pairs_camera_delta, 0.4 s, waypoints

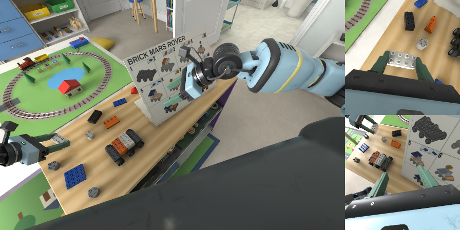R -12 -73 484, -73 32 60, 12 -81 57, 73. L -439 98 537, 33 -12 94, 88 38 -27, 63. Base. Camera 544, 0 -57 -82

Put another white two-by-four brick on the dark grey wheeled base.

R: position x=+0 y=+0 z=+0 | L: position x=+134 y=+15 z=-44 rotation rx=+0.0 ry=+5.5 rz=+8.6 grip=-10 | base forward=+0 left=+0 turn_left=+0.0
